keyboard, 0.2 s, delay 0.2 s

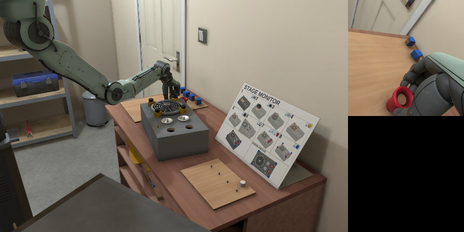R -33 677 1557, 0 100 0, 44 0 90, 41, tips 20 26 149, 31 87 150, 8 85 150, -13 49 72. Base. Camera 747, -1 45 90, 100 2 0

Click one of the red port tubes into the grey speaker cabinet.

> r22 x14 ring 0 1 -1
